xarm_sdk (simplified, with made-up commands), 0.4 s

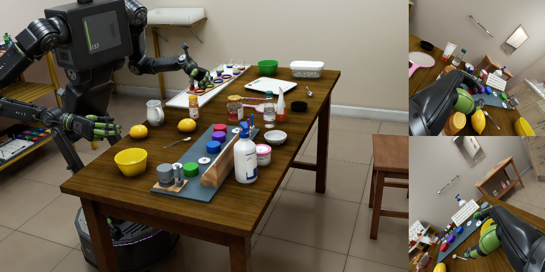R 377 -221 913, 41 88 -26, 90 -43 -1, 83, tips 15 -3 125, 23 95 127, 7 96 126, -10 40 66, -21 39 60. L 377 220 916, 41 -88 -26, -91 -42 1, 19, tips 15 -30 124, 24 -64 125, 6 -64 125, -10 -40 66, -21 -39 60. Base. Camera 1536 -994 1514, -61 65 -45, 75 65 -9
right.set_servo_cartesian([376.7, -221.4, 913.2, -178.5, -75.2, 63.3])
right.set_gripper_position(738)
right.move_thumb(14.9, -2.8, 124.6)
right.move_index(23.2, 95.0, 127.4)
right.move_middle(6.8, 96.3, 125.9)
right.move_ring(-10.0, 40.1, 65.9)
right.move_little(-21.1, 38.8, 59.7)
left.set_servo_cartesian([376.7, 219.7, 915.5, 178.2, -74.9, -63.3])
left.set_gripper_position(170)
left.move_thumb(15.3, -29.8, 124.0)
left.move_index(23.9, -64.2, 125.5)
left.move_middle(6.3, -63.8, 125.5)
left.move_ring(-9.9, -40.2, 66.0)
left.move_little(-21.0, -38.7, 59.8)
base.move(0.0, 0.0, 0.0)

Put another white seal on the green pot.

right.set_servo_cartesian([376.7, -221.5, 913.1, -178.2, -75.2, 63.0])
right.set_gripper_position(739)
right.move_thumb(14.9, -2.9, 124.6)
right.move_index(24.2, 99.7, 125.5)
right.move_middle(6.8, 96.2, 125.9)
right.move_ring(-10.1, 40.1, 65.8)
right.move_little(-20.8, 38.7, 59.7)
left.set_servo_cartesian([398.0, 181.5, 928.5, 182.5, -65.8, -75.8])
left.set_gripper_position(169)
left.move_thumb(15.3, -29.9, 124.0)
left.move_index(24.0, -64.6, 125.6)
left.move_middle(6.3, -64.6, 125.5)
left.move_ring(-10.1, -40.3, 65.1)
left.move_little(-20.7, -38.6, 59.9)
base.move(-0.1, 0.1, 0.0)
